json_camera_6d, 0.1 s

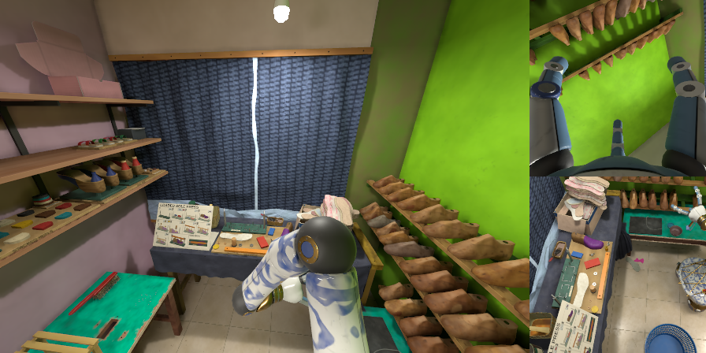R 181 329 577, 93 -3 36, -12 -97 22, 142, tips 0 -82 147, 71 41 147, -71 41 147. Base. Head -13 21. Camera 1632, 0 -93 -36
{"arm": {"position": [0.181, 0.329, 0.577], "rotation": [-0.347, 0.243, 0.906, -0.116, -0.969, 0.216], "gripper": 0.142, "thumb": [0.000, -0.082, 0.147], "index": [0.071, 0.041, 0.147], "middle": [-0.071, 0.041, 0.147]}, "base": [0.000, 0.000, 0.000], "head": [-0.225, 0.370]}

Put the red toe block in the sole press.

{"arm": {"position": [0.165, 0.347, 0.598], "rotation": [-0.479, 0.276, 0.834, -0.025, -0.953, 0.301], "gripper": 0.142, "thumb": [0.000, -0.082, 0.147], "index": [0.071, 0.041, 0.147], "middle": [-0.071, 0.041, 0.147]}, "base": [0.000, 0.000, 0.000], "head": [-0.225, 0.370]}
